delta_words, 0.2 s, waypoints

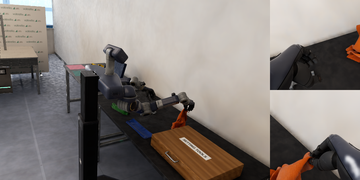R 497 758 1654, 13 95 29, 64 -30 70, 0, tips 15 39 125, 20 52 126, 3 50 125, -12 47 122, -27 49 109. L 216 764 1825, 37 89 -25, -81 18 -56, 32, tips 15 -24 124, 21 -70 125, 4 -71 126, -13 -71 122, -27 -73 110. Base. Camera 1799, 3 35 94, 100 -8 0

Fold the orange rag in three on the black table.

R left 9 up 31 away 8 tipaway 0t502524490i500486495m501495497r500500500l499499500 L up 7 away 2 tipnear 3 ccw 2 tipright 4 open 1t500500500i500500500m500500500r500500500l500500500 B500500500
